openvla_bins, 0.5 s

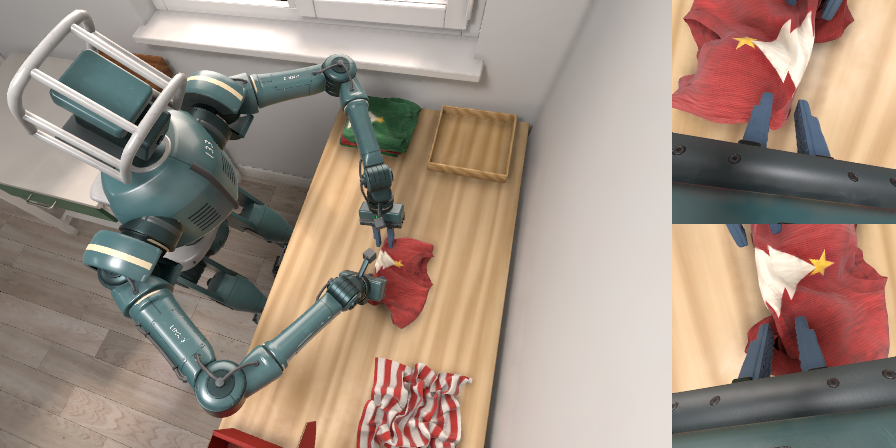R 104 147 1027, 42 -2 91, 89 18 -41, 25. L 135 51 1068, 16 78 60, -93 -9 36, 25. Base. Camera 1045, -14 -42 -89

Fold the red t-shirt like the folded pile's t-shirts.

130 123 99 121 127 130 73 133 113 103 133 131 128 73 128 128 128
